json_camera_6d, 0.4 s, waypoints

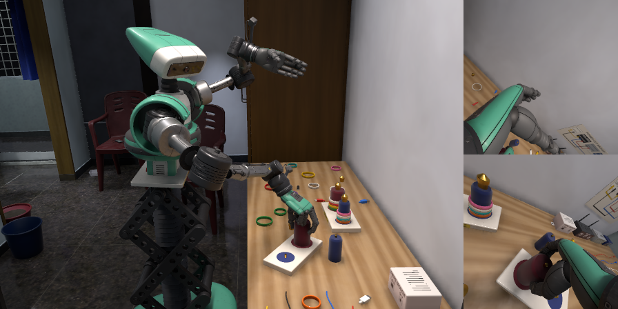R 239 248 1265, 5 94 33, 84 14 -52, 48, tips 15 15 124, 23 79 125, 6 78 125, -10 43 56, -22 42 51. L 200 -307 1253, 47 46 -75, -83 -4 -55, 96, tips 15 12 123, 21 -106 124, 4 -106 125, -13 -107 122, -28 -104 102. Base. Camera 742, -4 -94 -33
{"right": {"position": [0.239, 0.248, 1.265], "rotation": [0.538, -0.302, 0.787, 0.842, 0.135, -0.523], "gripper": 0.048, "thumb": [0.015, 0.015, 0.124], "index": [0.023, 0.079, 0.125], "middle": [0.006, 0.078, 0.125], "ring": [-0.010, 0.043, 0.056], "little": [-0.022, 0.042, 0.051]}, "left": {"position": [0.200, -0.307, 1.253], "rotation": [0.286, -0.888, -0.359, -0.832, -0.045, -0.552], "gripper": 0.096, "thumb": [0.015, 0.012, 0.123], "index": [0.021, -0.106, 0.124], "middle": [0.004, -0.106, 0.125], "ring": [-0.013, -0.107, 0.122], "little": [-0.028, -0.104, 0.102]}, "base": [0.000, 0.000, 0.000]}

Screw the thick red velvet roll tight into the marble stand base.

{"right": {"position": [0.238, 0.256, 1.268], "rotation": [0.682, -0.268, 0.681, 0.730, 0.193, -0.655], "gripper": 0.033, "thumb": [0.014, 0.038, 0.120], "index": [0.023, 0.068, 0.124], "middle": [0.007, 0.068, 0.123], "ring": [-0.010, 0.043, 0.056], "little": [-0.021, 0.041, 0.052]}, "left": {"position": [0.202, -0.307, 1.253], "rotation": [0.288, -0.888, -0.359, -0.832, -0.046, -0.553], "gripper": 0.096, "thumb": [0.015, 0.012, 0.123], "index": [0.021, -0.106, 0.124], "middle": [0.004, -0.106, 0.125], "ring": [-0.013, -0.107, 0.122], "little": [-0.028, -0.104, 0.102]}, "base": [0.000, 0.000, 0.000]}
